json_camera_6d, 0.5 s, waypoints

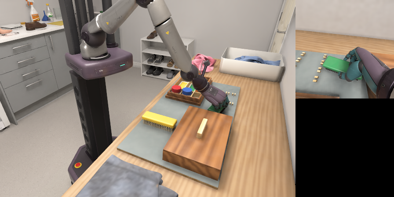R 341 26 942, 33 53 78, 77 33 -55, 28, tips 15 17 124, 16 76 126, 6 44 68, -10 40 61, -21 40 55. Base. Camera 1359, 0 -86 -51
{"arm": {"position": [0.341, 0.026, 0.942], "rotation": [0.548, -0.780, 0.300, 0.768, 0.328, -0.550], "gripper": 0.028, "thumb": [0.015, 0.017, 0.124], "index": [0.016, 0.076, 0.126], "middle": [0.006, 0.044, 0.068], "ring": [-0.010, 0.040, 0.061], "little": [-0.021, 0.040, 0.055]}, "base": [0.000, 0.000, 0.000]}

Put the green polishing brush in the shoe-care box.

{"arm": {"position": [0.342, 0.011, 0.934], "rotation": [0.548, -0.781, 0.300, 0.768, 0.329, -0.549], "gripper": 0.014, "thumb": [0.016, 0.032, 0.122], "index": [0.017, 0.061, 0.123], "middle": [0.006, 0.044, 0.064], "ring": [-0.010, 0.041, 0.057], "little": [-0.021, 0.041, 0.052]}, "base": [0.000, 0.000, 0.000]}
